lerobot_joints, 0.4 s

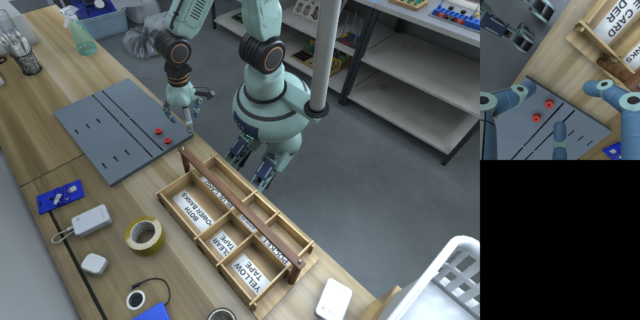R joints 2 -6 136 2 39 -13, 285 -9 170, 2 1 -100, 99 15 2, 66, tips 0 -41 146, 36 20 146, -36 20 146. Torso joints 199. Base. Camera 604 620 810, -41 -47 -78, -75 66 0
{"j1.pos": 2.4, "j2.pos": -5.8, "j3.pos": 135.7, "j4.pos": 1.8, "j5.pos": 38.5, "j6.pos": -12.6, "grip.pos": 47, "thumb_x.pos": 0.0, "thumb_y.pos": -41.4, "thumb_z.pos": 146.2, "index_x.pos": 35.8, "index_y.pos": 20.3, "index_z.pos": 146.3, "middle_x.pos": -35.7, "middle_y.pos": 20.1, "middle_z.pos": 146.3, "t1.pos": 198.7, "forward.pos": 0.0, "left.pos": 0.0, "turn_left.pos": 0.0}

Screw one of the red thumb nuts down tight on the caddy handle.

{"j1.pos": 12.9, "j2.pos": 8.7, "j3.pos": 132.4, "j4.pos": 5.3, "j5.pos": 28.1, "j6.pos": -28.7, "grip.pos": 47, "thumb_x.pos": 0.0, "thumb_y.pos": -41.4, "thumb_z.pos": 146.2, "index_x.pos": 36.2, "index_y.pos": 20.5, "index_z.pos": 146.2, "middle_x.pos": -36.2, "middle_y.pos": 20.6, "middle_z.pos": 146.2, "t1.pos": 198.7, "forward.pos": 0.0, "left.pos": 0.0, "turn_left.pos": 0.0}
